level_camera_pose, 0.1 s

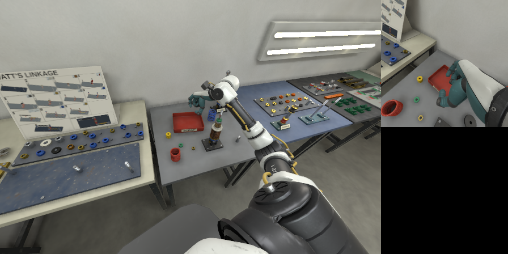R 31 432 512, -36 91 -22, -50 1 86, 24, tips 16 20 106, 16 74 107, 6 43 74, -10 40 66, -21 39 59. Base. Head -32 43. Camera 636, 3 74 68, 100 -5 0
R508608378464591478450501586024t500500500i500500500m500500500r500500500l500500500 B500500500 E500500

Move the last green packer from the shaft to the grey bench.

R516603382468591473437501577024t500500501m500500499l499500499 E501500
